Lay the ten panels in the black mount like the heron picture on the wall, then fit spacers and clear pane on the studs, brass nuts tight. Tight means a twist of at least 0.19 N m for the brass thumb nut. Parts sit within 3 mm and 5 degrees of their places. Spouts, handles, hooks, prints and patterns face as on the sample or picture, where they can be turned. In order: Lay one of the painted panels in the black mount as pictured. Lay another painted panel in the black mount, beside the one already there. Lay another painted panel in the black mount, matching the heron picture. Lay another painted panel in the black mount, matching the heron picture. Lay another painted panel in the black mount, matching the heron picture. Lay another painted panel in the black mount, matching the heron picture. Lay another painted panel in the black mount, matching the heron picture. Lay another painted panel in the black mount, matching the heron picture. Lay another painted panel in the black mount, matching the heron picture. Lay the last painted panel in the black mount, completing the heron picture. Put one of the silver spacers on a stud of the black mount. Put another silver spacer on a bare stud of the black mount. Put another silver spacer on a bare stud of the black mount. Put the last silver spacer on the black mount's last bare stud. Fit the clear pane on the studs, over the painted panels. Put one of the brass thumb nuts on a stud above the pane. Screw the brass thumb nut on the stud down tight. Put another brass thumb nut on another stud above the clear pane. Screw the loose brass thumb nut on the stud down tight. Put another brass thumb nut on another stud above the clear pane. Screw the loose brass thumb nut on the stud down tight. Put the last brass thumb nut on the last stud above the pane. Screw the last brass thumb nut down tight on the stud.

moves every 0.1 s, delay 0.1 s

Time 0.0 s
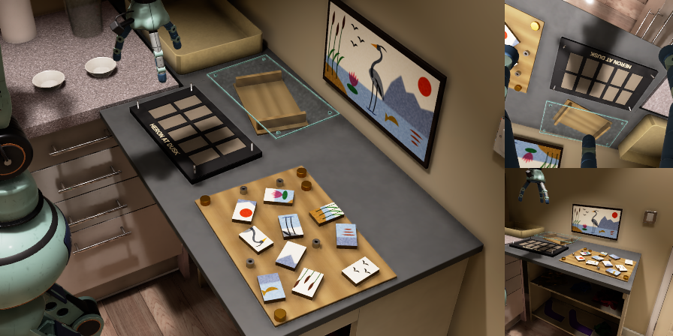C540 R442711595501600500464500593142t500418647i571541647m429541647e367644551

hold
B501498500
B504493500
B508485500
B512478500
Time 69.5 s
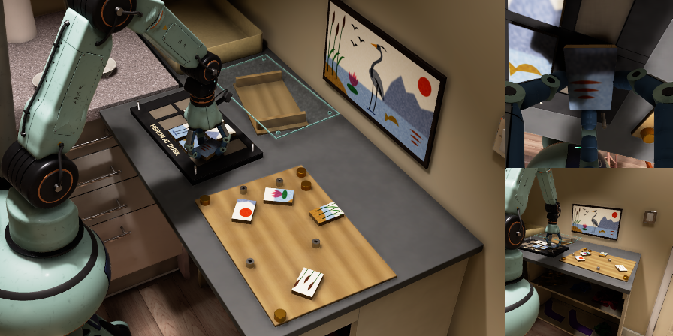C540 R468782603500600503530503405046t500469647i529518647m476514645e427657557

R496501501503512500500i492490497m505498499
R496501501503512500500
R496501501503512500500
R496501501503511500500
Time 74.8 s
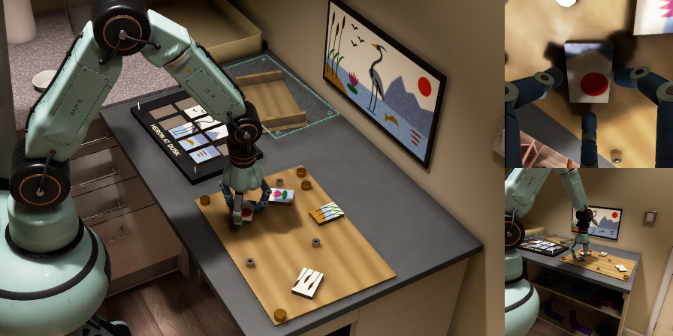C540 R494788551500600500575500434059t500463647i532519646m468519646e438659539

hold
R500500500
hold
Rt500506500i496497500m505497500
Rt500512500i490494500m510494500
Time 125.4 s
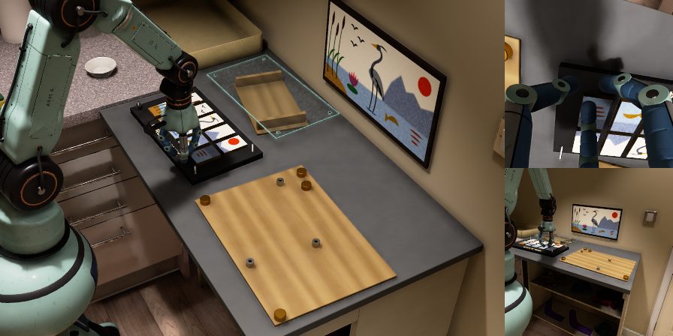C540 R459776585499600501494499600025t500480646i518510647m482510647e413651544

R529500448498541499500
R529500448499542500500
R529500448499542500500
R529500448499542500500
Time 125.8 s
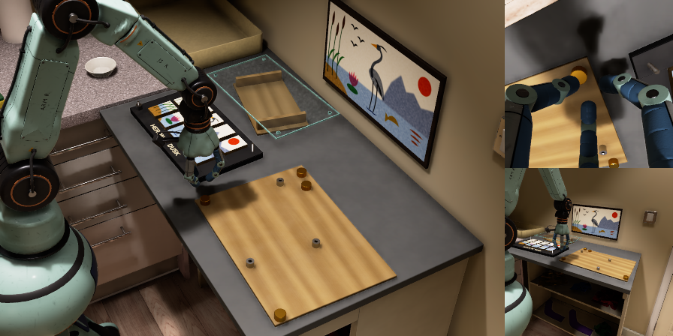C540 R470775565499600501548500588025t500480646i518510647m482510647e415651539

R529500448499542499500
R529501447499542499500
R530501447499541500500
R530501448499541500500
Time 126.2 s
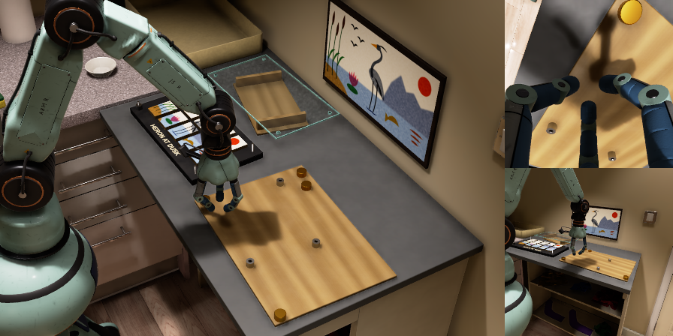C540 R483776539500600501594500535025t500480646i518510647m482510647e423653532

R529502449498541500500
R527505452499539500500
R522510460499532499500
R513514477499518500500
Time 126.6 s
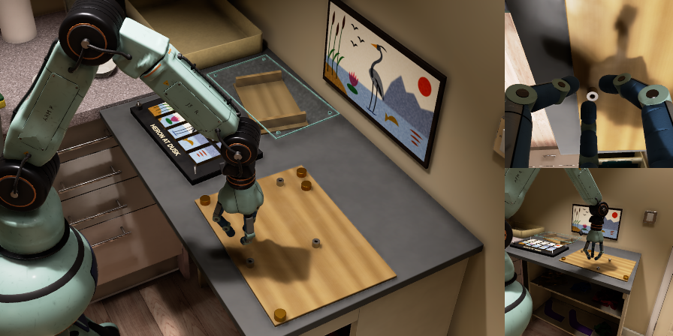C540 R494776519499600501598501482025t500480646i518510647m482510647e430657526

R506513491499507500500
R502507498
R500502500
hold
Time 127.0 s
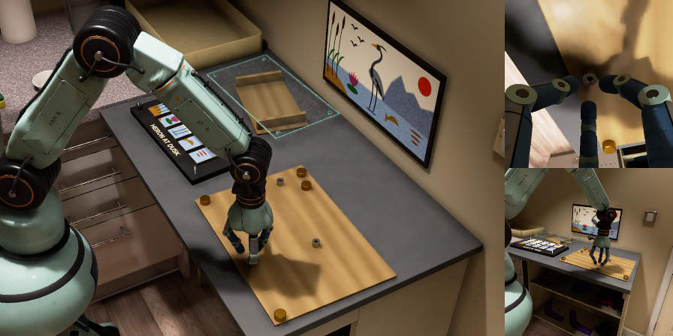C540 R498781513500600500594500465025t500480646i518510647m482510647e435660524

hold
R501507501
R501514501
R501517501
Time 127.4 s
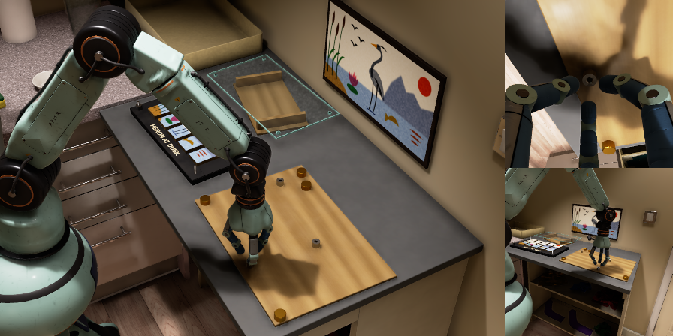C540 R498782513500600500594500465025t500480646i518510647m482510647e436661524

R501516501
R500510500
hold
hold
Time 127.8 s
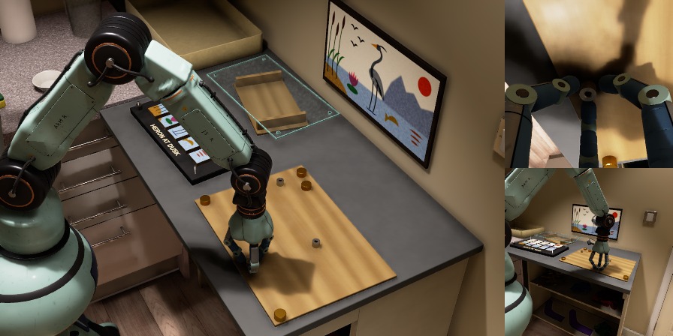C540 R498789513500600500594500465025t500480646i518510647m482510647e439663523

hold
Rt500505500i495497500m505498500
hold
Rt500505500i495497500m505497500
Rt500505500i495497500m505497500
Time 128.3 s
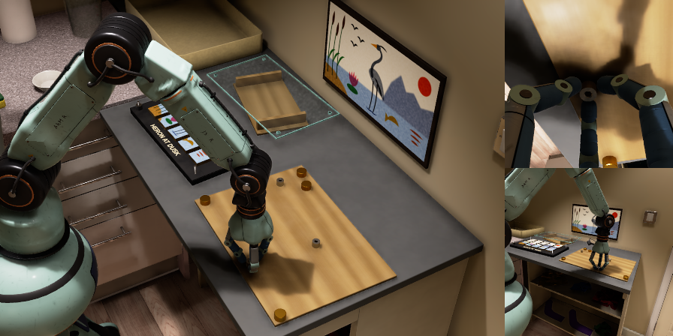C540 R498789513500600500594500465018t500484647i515509647m485509647e439663523

Rt500501500i498499499m502499499
Rt500504498i494496497m506497497
Rt500507496i490494494m510494494
Rt500509495i488493493m511493493
